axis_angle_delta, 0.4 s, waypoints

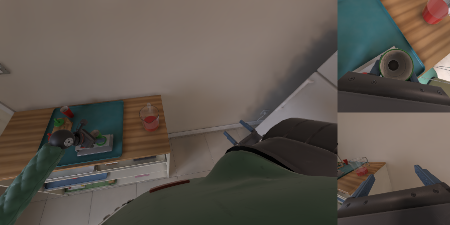R 308 -495 175, 99 15 -7, 16 -99 6, 110. L 597 195 91, 28 -46 -84, -86 -51 -1, 47. Base. Camera 120 -27 825, 53 -24 -81, -41 -91 0

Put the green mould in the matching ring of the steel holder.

right position: 0.0 0.0 0.0; rotation: 0.59 -0.80 0.08 0.1
left position: 0.3 0.1 0.0; rotation: 0.75 -0.66 -0.03 0.1; gripper: 4.5
base: 0.0 0.0 0.0
